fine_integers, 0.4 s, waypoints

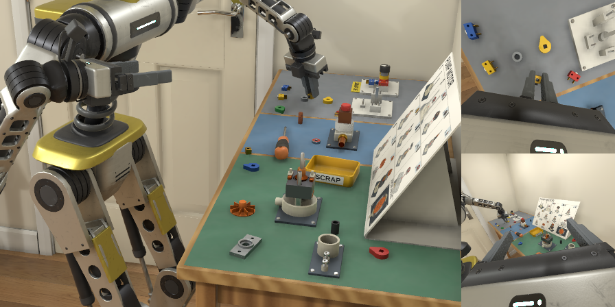R 295 -292 349, 51 86 -7, 85 -50 14, 110. L 311 531 50, 12 34 -93, 94 -33 0, 13. Base. Camera 944 -1324 753, -39 82 -42, 90 43 1
29500,-29191,34890,-16231,-10724,-16362,11000,31130,53133,4999,-23665,-16733,-4400,1271,0,0,0

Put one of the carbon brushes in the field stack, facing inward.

29495,-29204,34886,-16231,-10723,-16361,11000,33496,46819,13790,-25128,-14909,-4581,0,-17,-1,1
